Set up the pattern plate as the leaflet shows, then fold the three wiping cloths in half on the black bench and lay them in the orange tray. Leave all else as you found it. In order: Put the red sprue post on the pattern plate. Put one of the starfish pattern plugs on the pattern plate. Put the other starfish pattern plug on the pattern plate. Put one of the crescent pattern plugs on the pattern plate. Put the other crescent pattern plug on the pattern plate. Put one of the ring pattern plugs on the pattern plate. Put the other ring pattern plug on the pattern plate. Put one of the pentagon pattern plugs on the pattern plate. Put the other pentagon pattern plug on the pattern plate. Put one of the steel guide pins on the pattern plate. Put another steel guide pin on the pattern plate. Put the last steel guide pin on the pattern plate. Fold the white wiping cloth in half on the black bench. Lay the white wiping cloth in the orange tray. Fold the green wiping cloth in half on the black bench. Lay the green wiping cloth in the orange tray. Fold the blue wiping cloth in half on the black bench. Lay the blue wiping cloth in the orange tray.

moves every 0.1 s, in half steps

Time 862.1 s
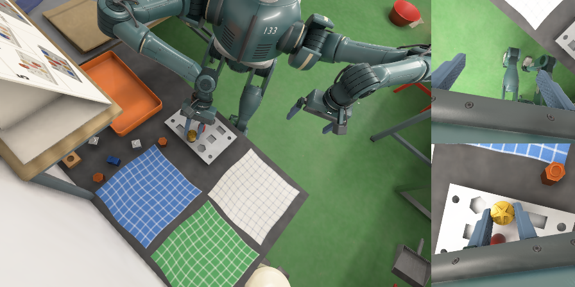C568 R511684329486587453404500529033e453618386 L597642327500600501406500534110e665598357

R499506502
hold
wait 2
R500500500
R500502500
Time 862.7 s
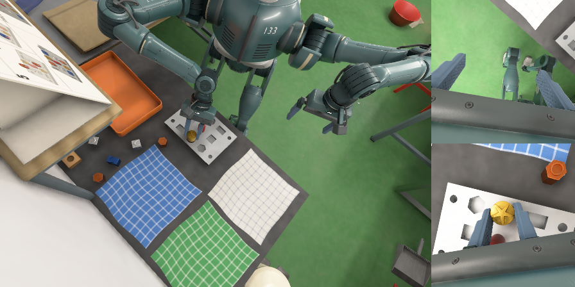C568 R511685330486587453404500529033e453619385 L597642327500600501406500534110e665598357

R500504500
R498504499
R500504500
R500504500
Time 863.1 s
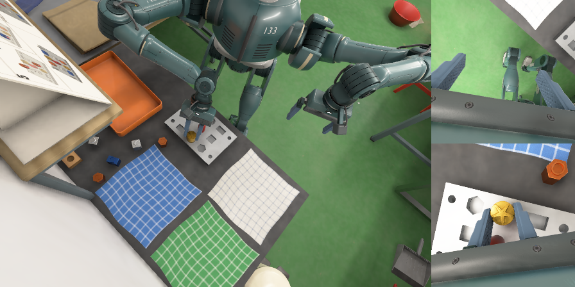C568 R511687329486587453404500529033e453620385 L597642327500600501406500534110e665598357

R500504500
R500504500
hold
hold
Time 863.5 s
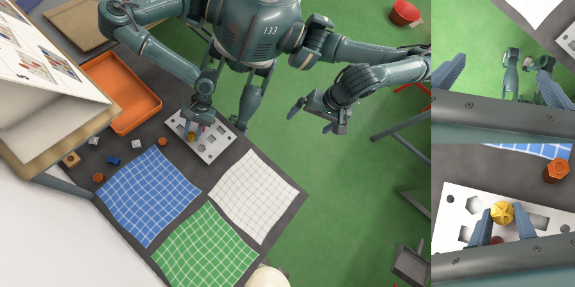C568 R511688329486587453404500529033e453620385 L597642327500600501406500534110e665598357

hold
R500502500
hold
R500504500
R502506501
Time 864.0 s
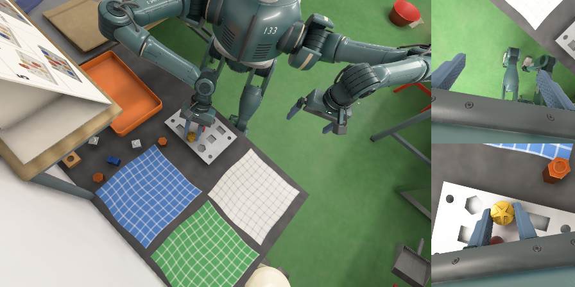C568 R511688329486587453404500529033e453621385 L597642327500600501406500534110e665598357

R501510503
R499510502
R499508502
R500504500
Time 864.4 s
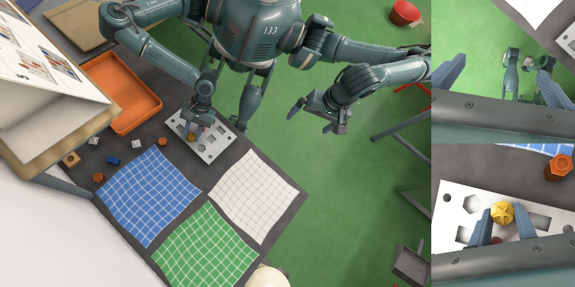C568 R511690330486587452404500529033e453622385 L597642327500600501406500534110e665598357

hold
hold
R500504500502500501511
hold
hold
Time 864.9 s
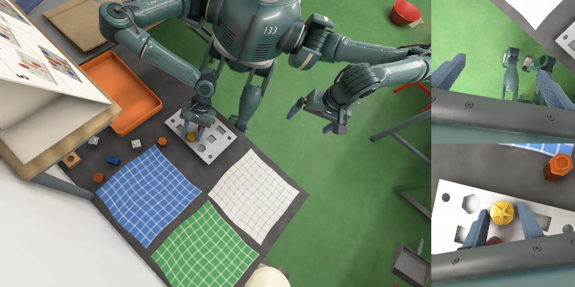C568 R511690330486587453404500529044e453622385 L597642327500600501406500534110e665598357

hold
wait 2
R501496498
R501488498
R500474500
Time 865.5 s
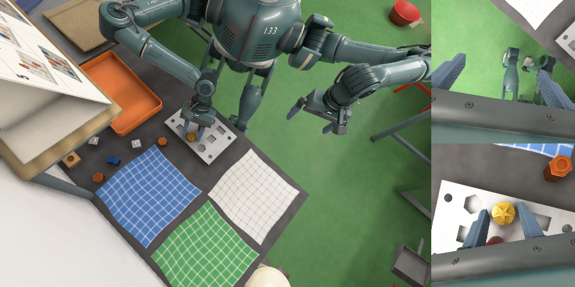C568 R511688329486587453404500529044e453621385 L597642327500600501406500534110e665598357

R500462500e498474508
R500458500e500470509
R495458502
R471464508500504500500
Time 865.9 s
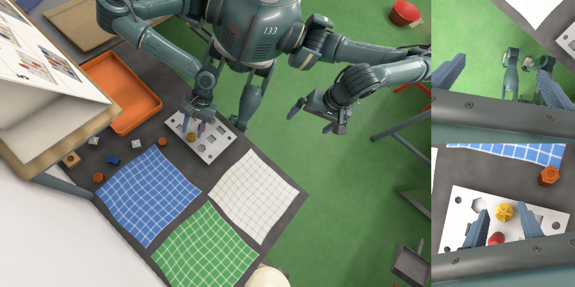C568 R510679330485587453404499529044e452616387 L597642327500600501406500534110e665598357

R445474515500508500500
R421486522500512500500
R408498527500514500500
R402502528500514500500e451508574
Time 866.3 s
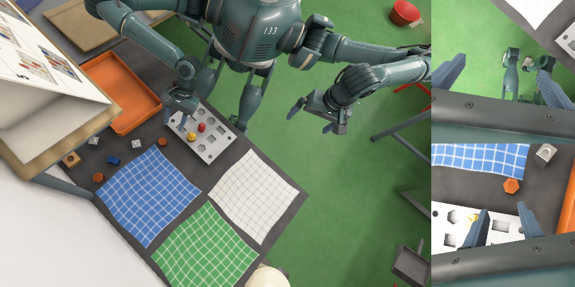C568 R492677335481587455407500538044e442616399 L597642327500600501406500534110e665598357

R400502527500514500500e455508578
R400502527500516500500e459514580
R401504530500516500500e462520582
R401502530499514502500e470522579
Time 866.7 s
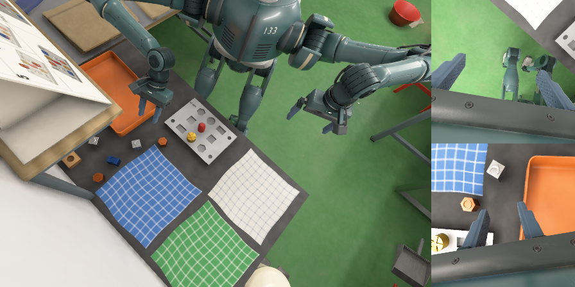C568 R470677341476587457412500548044e433619417 L597642327500600501406500534110e665598357

R400502527501514503500e477520576
R400502527502514501500e483520572
R401502530500514500500e488520571
R401502530500516500500
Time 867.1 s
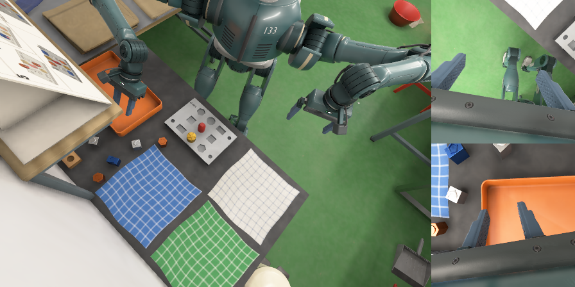C568 R448678348472587459418500557044e429624434 L597642327500600501406500534110e665598357

R402502528500516500500
R402502528499514502500
R401500530499514502500
R401500530500516500500
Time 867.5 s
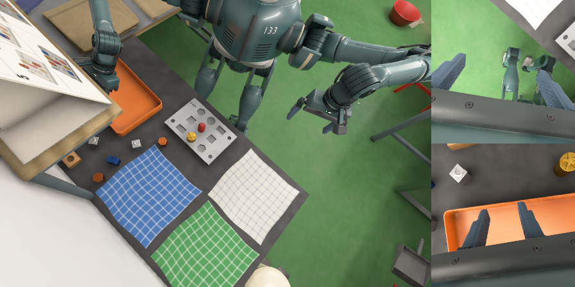C568 R426678354467587463425500566044e428629447 L597642327500600501406500534110e665598357

R402502528500514500500
R410506526502512501500
R420508524501510503500
R431512521499508502500
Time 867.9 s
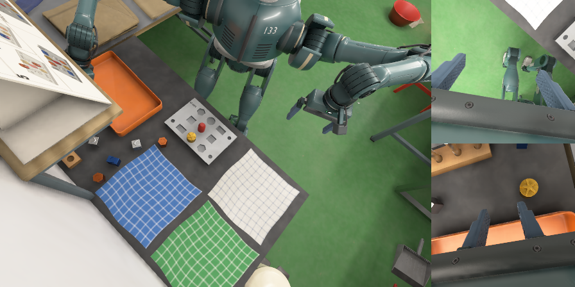C568 R407679359464587466431500572044e429632453 L597642327500600501406500534110e665598357

R439516518
R448518514500502500500
R458520512
R470516509
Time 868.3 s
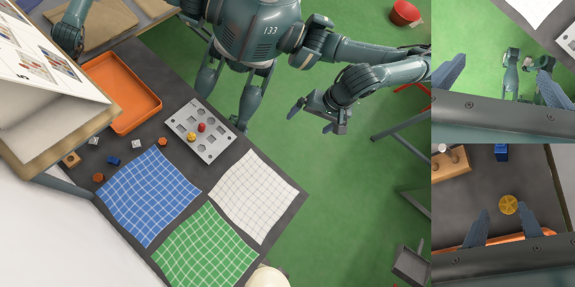C568 R396684362463587467432500573044e429633455 L597642327500600501406500534110e665598357

R481508506
R492504503
hold
R500500500
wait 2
R500502500
